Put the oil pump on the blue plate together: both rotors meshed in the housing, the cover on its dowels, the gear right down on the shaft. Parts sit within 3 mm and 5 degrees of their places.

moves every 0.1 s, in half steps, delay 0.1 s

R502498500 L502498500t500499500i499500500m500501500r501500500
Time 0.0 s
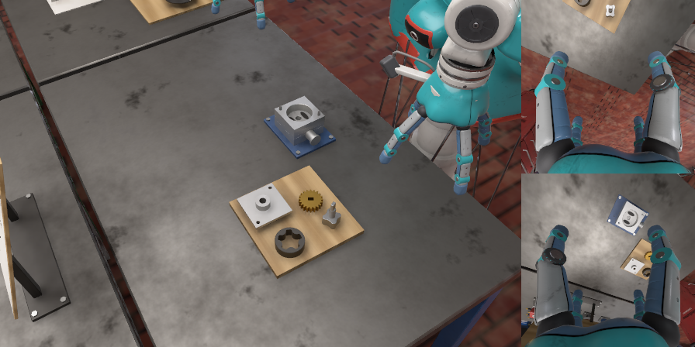C549 R497618460500600501521501402126t500427623i572500623m500572623r428500623e524576525 L562622367500600501479499598126t500573623i573500623m500427623r427500623e626582336

R501498504 L494504501500496500500t500491500i491500500m500509500r509500500
R500496508 L482516502500492500500t500488500i488500500m500512500r512500500
R498496517 L464532505500486500500t500489500i489500500m500511500r511500500
R496498526 L444550506500482500500t500492500i489500500m500511500r511500500
R492498535 L430564507500480500500t500494500i490500500m500510500r510500500
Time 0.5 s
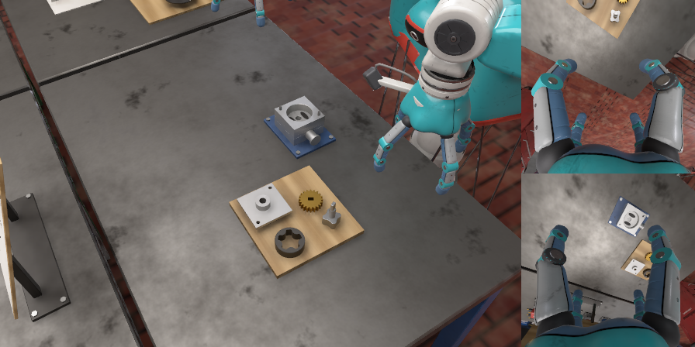C549 R496618462500600501521501402126t500427623i572500623m500572623r428500623e523576527 L556628368501600501472499596107t500560623i560500623m500440623r440500623e622581337

R490498542 L424570508499478502500t500495500i496500500m500504500r504500500
R492496549 L422574509499478502500t500495500i496500500m500504500r504500500
R493496553 L419574507500478502500t500502500i494500500m500506500r506500500e414498519
R489496556 L419574507500478502500t500492500i479500498m500521498r521500498
R489498556e500496549 L420572509499480502500t500497500i499500500m500501500r501500500
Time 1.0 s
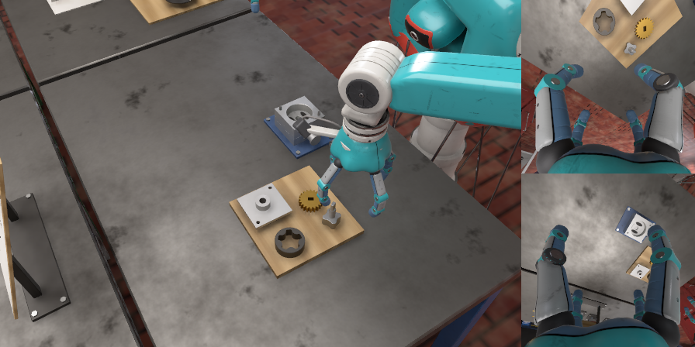C549 R494618475500600501521501402126t500427623i572500623m500572623r428500623e522576539 L535648370501600501453500588091t500555624i550500623m500450623r450500623e601579340

R491498554 L424574508499480502500t500489499i491500499m500509499r509500499
R492496549 L430574507500478502500t500501499i509500500m500491500r491500500
R493496545 L444570506500478502500
R493496537 L460560504499478502500i508500500
R496496528 L478546501499482502500t500502500m500496500r496500500
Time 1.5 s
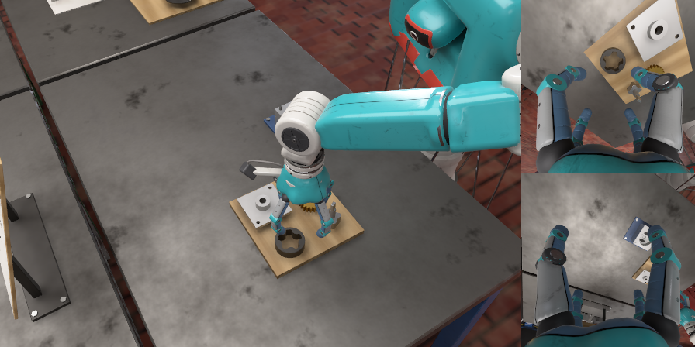C549 R490618488501600501521501402126t500427623i572500623m500572623r428500623e522576551 L516668372501600500436500577084t500550623i548500623m500452623r452500623e579586347

R500496518 L492532502500488502500
R502498508 L500518500500494500500
R501498504
hold
hold
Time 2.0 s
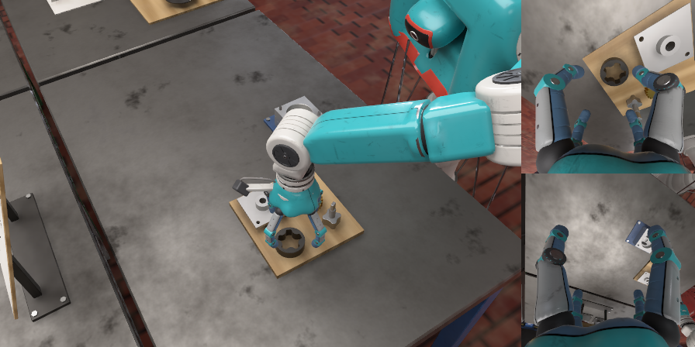C549 R490618492501600501521501402126t500427623i572500623m500572623r428500623e522577555 L514675372500600500430500571088t500551623i550500623m500450623r450500623e575590349

hold
hold
hold
R504494499 L502494501
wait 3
L499508504
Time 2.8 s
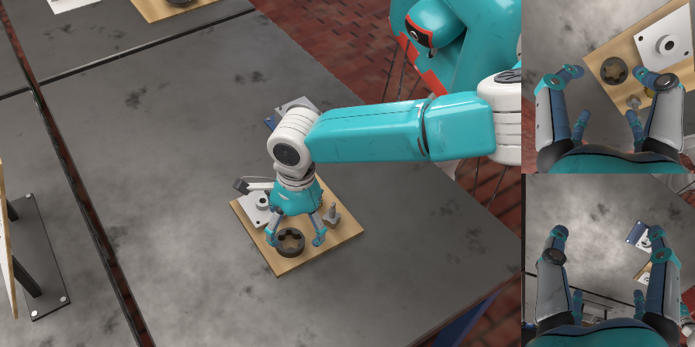C549 R490617491501600501521501402126t500427623i572500623m500572623r428500623e522576554 L514675372500600500430500571088t500551623i550500623m500450623r450500623e575589349

L496520509
L493536514e477514514
L494546516
L497550511
L499548504
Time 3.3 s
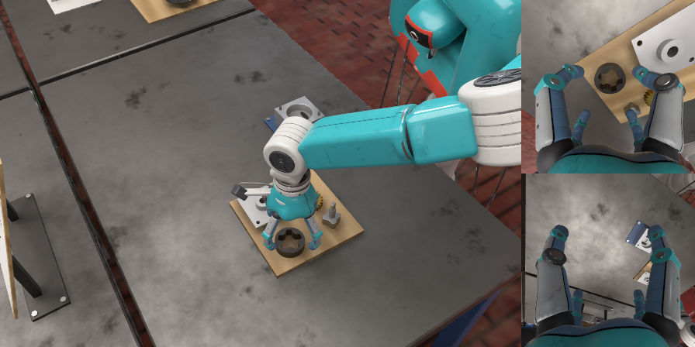C549 R490618492501600501521501402126t500427623i572500623m500572623r428500623e522577554 L512682375501600500430500571088t500551623i550500623m500450623r450500623e571593351

L500538502
L502524500
L502510500
hold
hold
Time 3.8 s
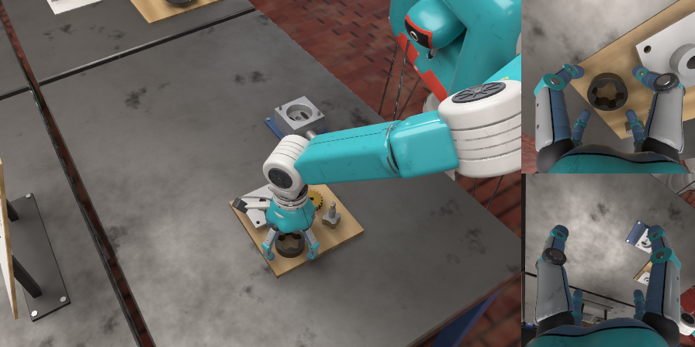C549 R490617491501600501521501402126t500427623i572500623m500572623r428500623e522577554 L512692375500600500430500571088t500551623i550500623m500450623r450500623e568598352

hold
L500496502t500493500i495500500m500505500r505500500
hold
Li495500500m500505500r505500500
Lt500495500i495500500m500505500r505500500
Lt500495500i495500500m500505500r505500500
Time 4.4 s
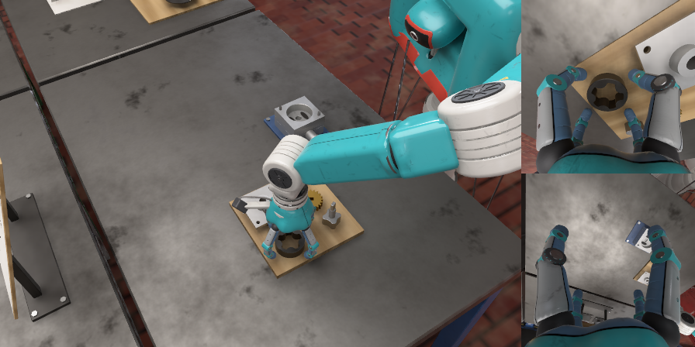C549 R490617491501600501521501402126t500427623i572500623m500572623r428500623e522577554 L512692376500600500430500571077t500544623i546500623m500454623r454500623e568598352

Li495500500m500505500r505500500
Lt500495500i495500500m500505500r505500500
Lt500495500i495500500m500505500r505500500
Lt500495500i495500500m500505500r505500500
Lt500495500i495500500m500505500r505500500
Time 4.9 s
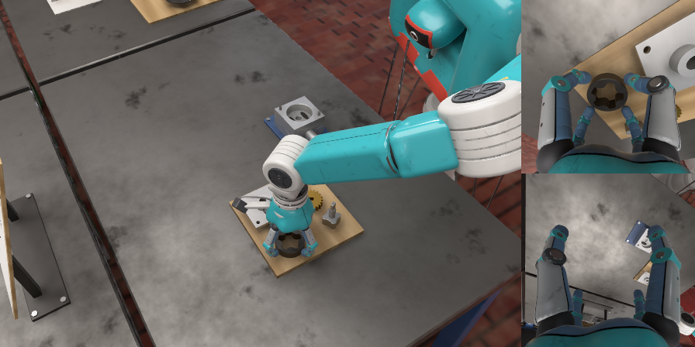C549 R490617491501600501521501402126t500427623i572500623m500572623r428500623e522577554 L512692376500600500430500571063t500537623i539500623m500461623r461500623e568598352

Lt500496500i495500500m500505500r505500500
Lt500495500i495500500m500505500r505500500
Lt500501500i498500500m500501500r505500500
Lt500498499i497500499m500504499r504500499
Lt500492498i489500497m500512497r511500497
Lt500486496i481500494m500520494r518500494
Lt500485495i479500493m500522493r521500493
Lr520500493
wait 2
L502482500
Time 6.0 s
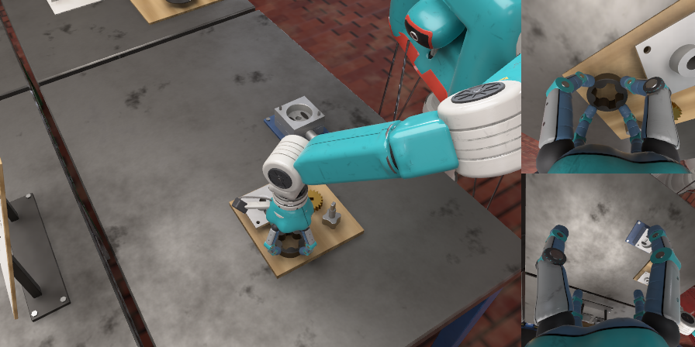C549 R490617491501600501521501402126t500427623i572500623m500572623r428500623e522577554 L512692376500600500430500571052t500531623i533500623m500466623r468500623e568598352

L503468505
L504460534500502502500
L507460564500504502500
L509466588500506500500
L510472599500506500500e469476541
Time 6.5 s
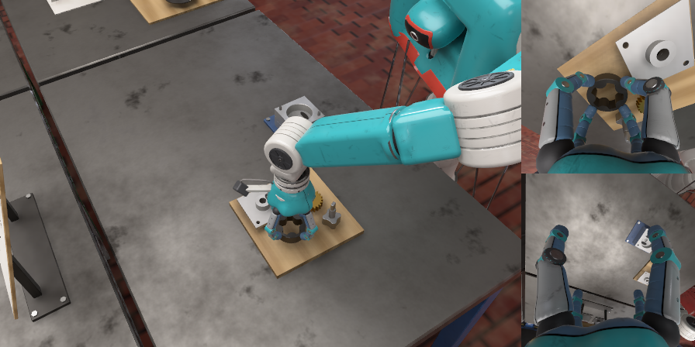C549 R490617491501600501521501402126t500427623i572500623m500572623r428500623e522577554 L513685382500600500431500572052t500531623i533500623m500466623r468500623e568594353

R502498501 L511474602500504500500e466474547
L511476604500504500500
L513478604500506500500
L513478604500506500500
L511476604500504500500
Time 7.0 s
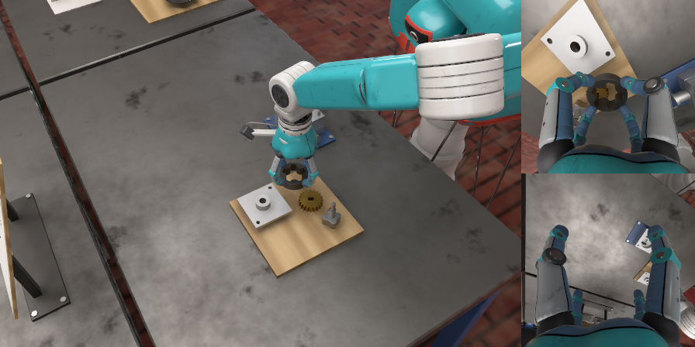C549 R490617492501600501521501402126t500427623i572500623m500572623r428500623e522577554 L516679410500600500435500576052t500531623i533500623m500466623r468500623e559588365

L511476604500504500500
L511476604502506501500e470486571
L513478604502506501500
L512480600500504500500
L512484592500504500500
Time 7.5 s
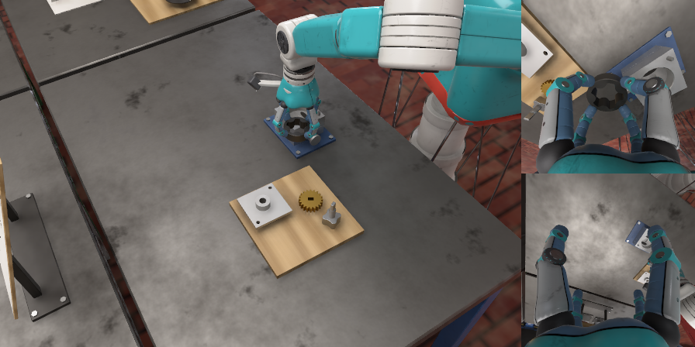C549 R490617492501600501521501402126t500427623i572500623m500572623r428500623e522577554 L519674438500600500438500579052t500531623i533500623m500466623r468500623e551584383

L509488578500506500500
L509494562
L506502540500504502500
L503508522
hold
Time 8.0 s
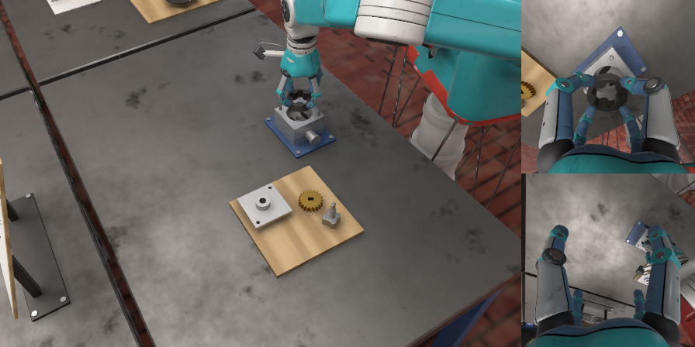C549 R490618492501600501521501402126t500427623i572500623m500572623r428500623e522577555 L521673457500600500442500581052t500531623i533500623m500466623r468500623e547585398

hold
L502496500
hold
L502498500
L503506495500500498500
L502514493499498496500
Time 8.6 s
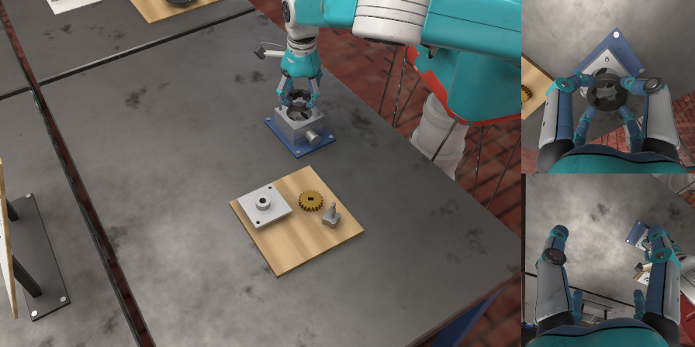C549 R490618492501600501521501402126t500427623i572500623m500572623r428500623e522577555 L521674458500600500442500581052t500531623i533500623m500466623r468500623e547586399

L503516495
L502514500
L502510501
L502508500
L502508500
